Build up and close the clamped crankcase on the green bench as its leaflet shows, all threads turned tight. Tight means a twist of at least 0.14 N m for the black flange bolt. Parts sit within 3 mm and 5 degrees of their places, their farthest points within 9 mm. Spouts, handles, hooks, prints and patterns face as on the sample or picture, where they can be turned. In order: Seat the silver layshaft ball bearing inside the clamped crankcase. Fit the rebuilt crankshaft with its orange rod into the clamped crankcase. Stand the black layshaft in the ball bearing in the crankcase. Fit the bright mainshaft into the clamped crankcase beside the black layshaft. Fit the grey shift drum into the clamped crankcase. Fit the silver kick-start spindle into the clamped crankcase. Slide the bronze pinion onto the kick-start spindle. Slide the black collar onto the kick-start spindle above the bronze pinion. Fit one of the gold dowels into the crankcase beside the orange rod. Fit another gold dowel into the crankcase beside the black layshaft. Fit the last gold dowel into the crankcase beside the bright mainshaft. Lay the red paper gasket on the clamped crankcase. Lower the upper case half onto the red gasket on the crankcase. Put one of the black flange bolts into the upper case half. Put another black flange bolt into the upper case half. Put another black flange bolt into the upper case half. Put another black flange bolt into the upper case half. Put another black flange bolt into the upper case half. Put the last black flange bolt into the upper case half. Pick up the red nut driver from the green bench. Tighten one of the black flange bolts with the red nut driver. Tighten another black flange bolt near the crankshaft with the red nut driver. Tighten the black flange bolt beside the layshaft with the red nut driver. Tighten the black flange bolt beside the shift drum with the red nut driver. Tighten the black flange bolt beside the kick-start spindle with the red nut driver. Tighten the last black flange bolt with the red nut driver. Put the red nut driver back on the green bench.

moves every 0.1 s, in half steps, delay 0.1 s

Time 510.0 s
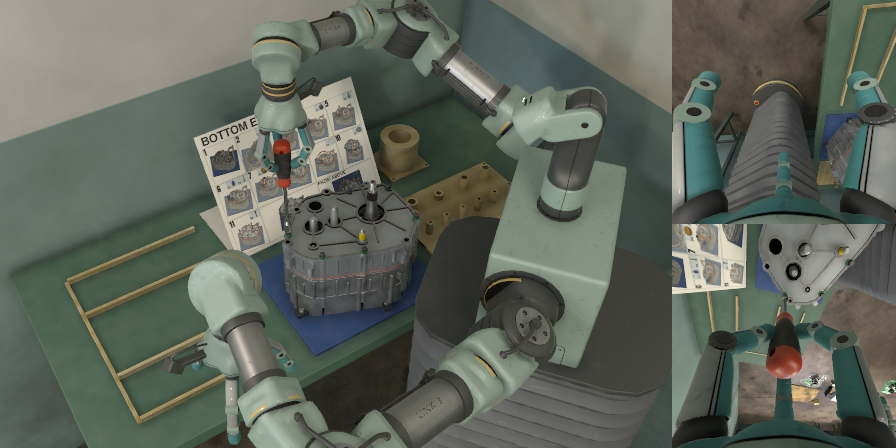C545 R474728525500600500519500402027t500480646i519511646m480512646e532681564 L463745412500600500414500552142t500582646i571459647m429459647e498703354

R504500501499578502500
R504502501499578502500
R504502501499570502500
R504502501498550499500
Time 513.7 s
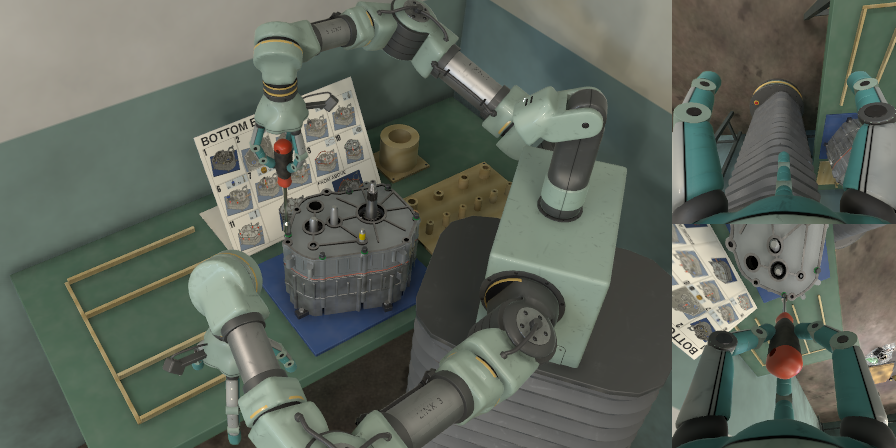C545 R474728525500600500469500405027t500480646i519511646m480511646e531682565 L463745412500600500414500552142t500582646i571459647m429459647e498703354

hold
hold
R504498501
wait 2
R504496501
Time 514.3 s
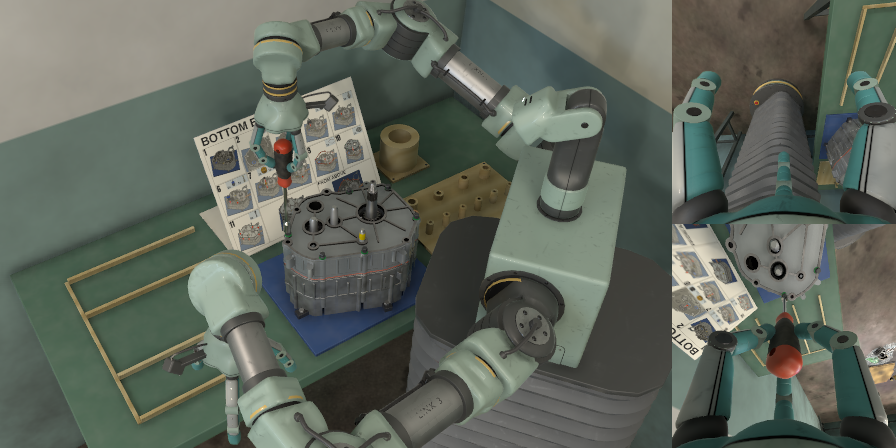C545 R474728525500600500469500405027t500480646i519511646m480511646e531682565 L463745412500600500414500552142t500582646i571459647m429459647e498703354

R502492501
R504490501
R504486501
R504488501
hold
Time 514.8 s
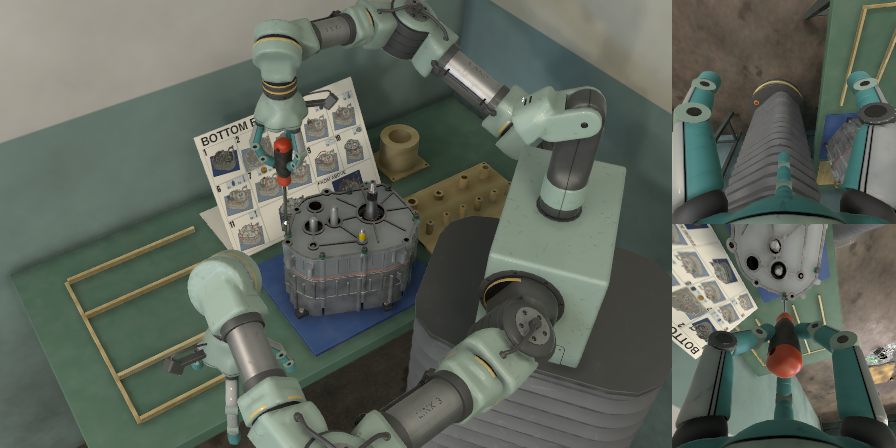C545 R474727525500600500469500405027t500480646i519511646m480511646e532682564 L463746413500600500414500552142t500582646i571459647m429459647e498703354

hold
hold
R503496503
hold
R504496501
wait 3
R506500502
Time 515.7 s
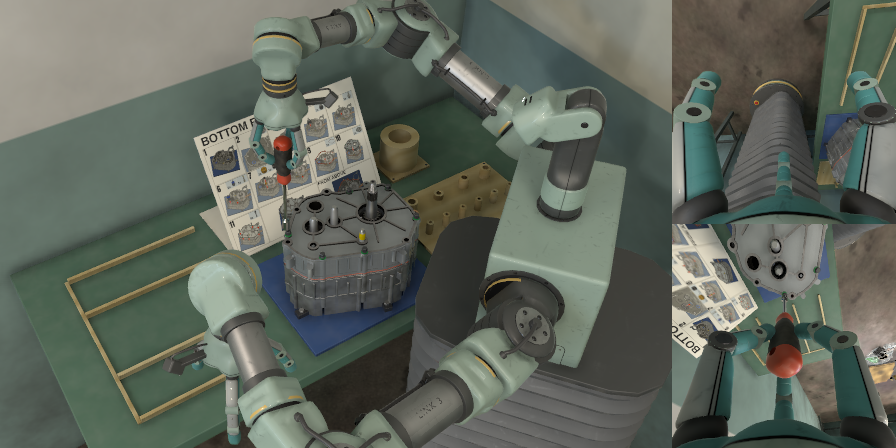C545 R474726525500600500469500405027t500480646i519511646m480511646e532681564 L463745412500600500414500552142t500582646i571459647m429459647e498703354

R508502503
R510504502
R508504501
R508504501
R506504500
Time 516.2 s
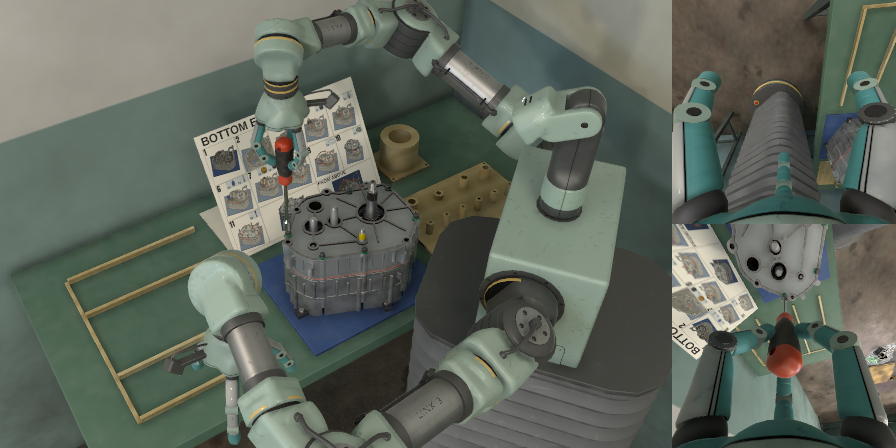C545 R475727525500600500469500405027t500480646i519511646m480511646e532682565 L463745413500600500414500552142t500582646i571459647m429459647e498703354

R504504501
R504502501500504500500
R504502501500514500500
R504502501500516500500
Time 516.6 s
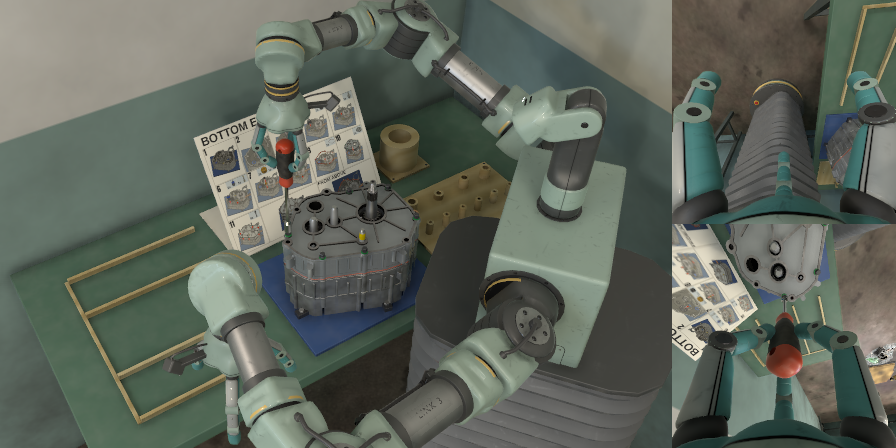C545 R475728525500600500469500405027t500480646i519511646m480511646e532682565 L463745412500600500414500552142t500582646i571459647m429459647e498703354

R504502501500494500500
R504504501500476500500t499505498m517494492
R504504501500482500500
R504506501500498500500
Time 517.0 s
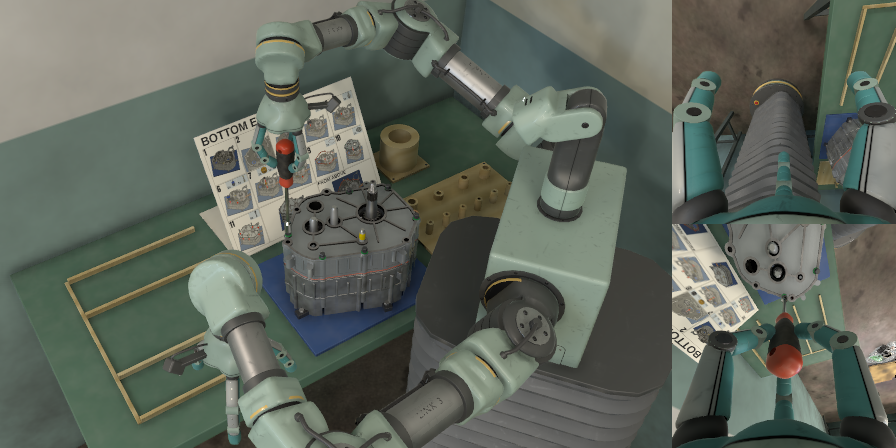C545 R475728525500600500468500405027t500480646i519511646m480511646e532682566 L463745412500600500414500552142t500582646i571459647m429459647e498703354

hold
hold
R504498501500498500500
hold
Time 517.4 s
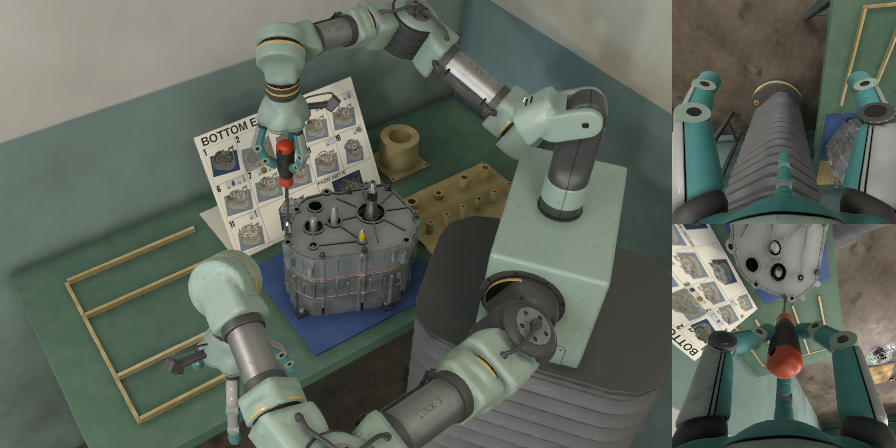C545 R475728525500600500469500405027t500480646i519511646m480511646e532682566 L463745412500600500414500552142t500582646i571459647m429459647e498703354

hold
hold
R504498501
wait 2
R502494501
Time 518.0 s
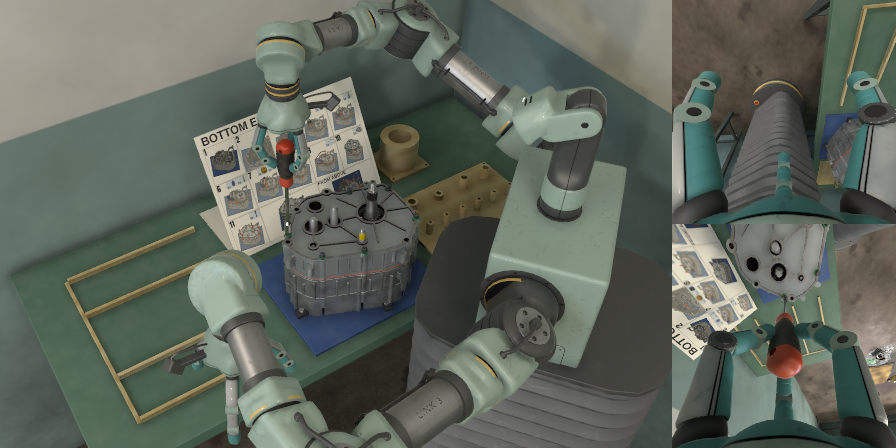C545 R475728525500600500471500404027t500480646i519511646m480511646e532682566 L463745412500600500414500552142t500582646i571459647m429459647e498703354

R502490501
R504486501
R504486501
R504488501
R504492501
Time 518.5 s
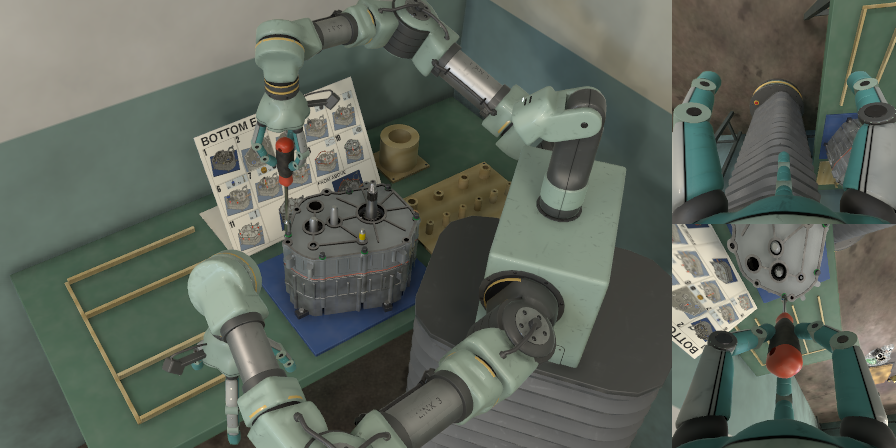C545 R475727525500600500471500404027t500480646i519511646m480511646e532681565 L463746413500600500414500552142t500582646i571459647m429459647e498703354

hold
hold
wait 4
R504500501
R504502501
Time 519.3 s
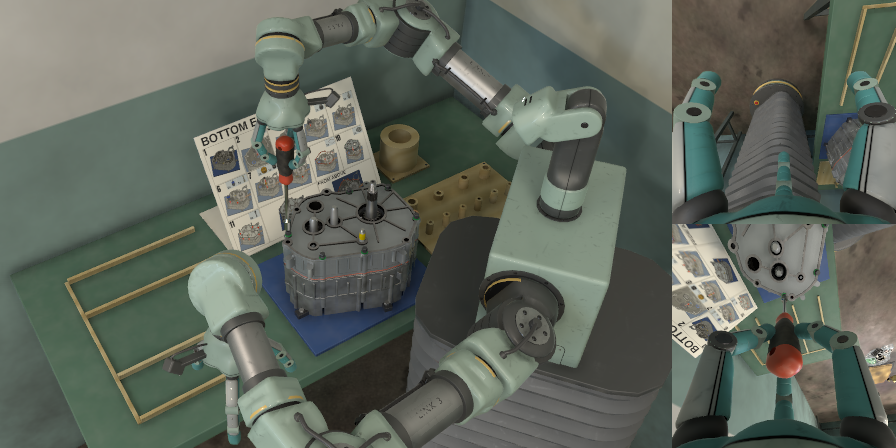C545 R475726525500600500471500404027t500480646i519511646m480511646e532681565 L463745412500600500414500552142t500582646i571459647m429459647e498703354

R504504501
R504504501
R504504501
R504504501
